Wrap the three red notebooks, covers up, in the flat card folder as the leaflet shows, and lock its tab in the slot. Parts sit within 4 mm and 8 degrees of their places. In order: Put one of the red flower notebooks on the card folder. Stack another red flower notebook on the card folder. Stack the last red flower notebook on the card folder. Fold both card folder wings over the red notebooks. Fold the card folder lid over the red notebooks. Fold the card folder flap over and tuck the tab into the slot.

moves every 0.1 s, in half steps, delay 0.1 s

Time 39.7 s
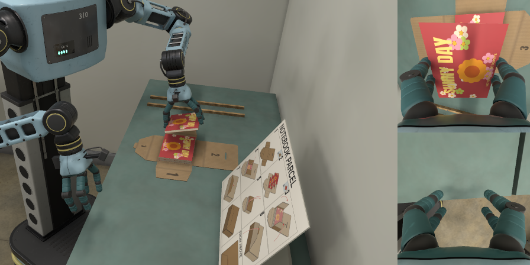C533 R442674434526595482490484402071t519456631i519543631m481543631r481457631e354643442 L502675539523596485403524507110t519562631i519436630m481436631r481562631e488613624

L495508494504500504500
L494520487506500510500
L492540473512498519500
L488554462517498525500
L484564458520500528500
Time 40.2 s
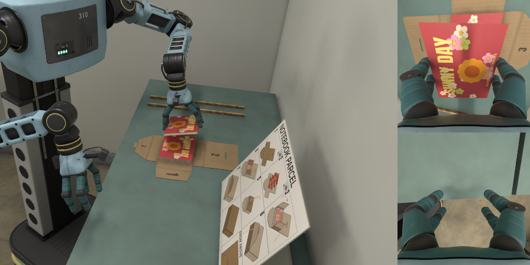C533 R442674434526595482490484402071t519456631i519543631m481543631r481457631e354643442 L501678537518598488402519507110t519562631i519436630m481436631r481562631e489617620

L484564461520500528500
L489558472514500519500
L492548485508500512500
L495532494
L496520498t500485504i500525505m500521505r500477504
